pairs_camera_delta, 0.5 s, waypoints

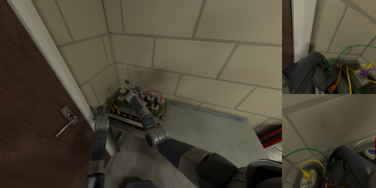R -83 -33 855, -50 6 86, 77 -42 48, 2, tips 18 34 107, 18 57 108, 7 45 64, -10 42 58, -22 41 52. L -258 106 735, 28 -11 96, 94 25 -24, 1, tips 18 -34 106, 19 -56 108, 7 -44 65, -10 -42 58, -22 -41 52. Base. Camera 624, 0 -75 -66

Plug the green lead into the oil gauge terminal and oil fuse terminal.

R: position x=-1 y=+4 z=+4 grip=-1 thumb thumb_x=+2 thumb_y=+14 thumb_z=-8 index index_x=+3 index_y=-13 index_z=-8 middle middle_x=+0 middle_y=+0 middle_z=-1 ring ring_x=+0 ring_y=-1 ring_z=+0 little little_x=+0 little_y=+0 little_z=-1 | L: position x=+0 y=+4 z=+5 grip=-1 thumb thumb_x=+2 thumb_y=-14 thumb_z=-6 index index_x=+3 index_y=+13 index_z=-9 middle middle_x=+0 middle_y=-1 middle_z=-2 ring ring_x=-1 ring_y=-1 ring_z=-1 little little_x=+0 little_y=-1 little_z=-1 | base forward=+0 left=+0 turn_left=+0.0
